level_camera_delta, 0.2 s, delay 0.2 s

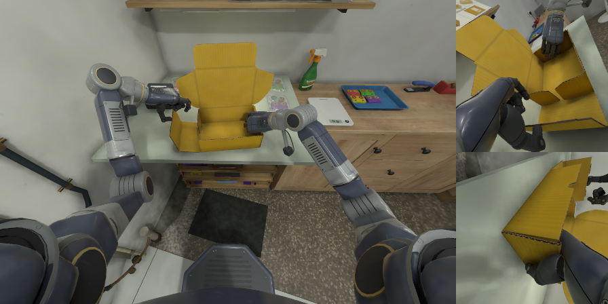R 120 481 492, 11 70 70, -99 14 2, 5, tips 15 43 122, 21 63 124, 4 63 124, -12 62 121, -28 64 109. L -184 401 470, 17 97 17, -88 23 -43, 33, tips 17 -14 109, 15 -80 111, 6 -43 74, -10 -40 66, -21 -39 60. Base. Camera 506, 0 80 60, 100 0 0

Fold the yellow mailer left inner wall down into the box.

R500504501503500500495t504526486i498487495m500494498r500495498l500499500 L528487505500501494501t499500500i500500500m500500500l500500500 B500500500
